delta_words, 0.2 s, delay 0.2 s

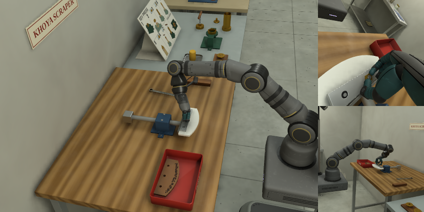R 53 951 1060, 0 100 0, 13 0 -99, 5, tips 14 26 90, 15 49 92, 6 37 62. Base. Camera 1023, -4 63 77, 100 6 0

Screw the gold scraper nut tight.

R left 1 down 1 cw 28 close 5t500505498i501494497m500500496 B500500500
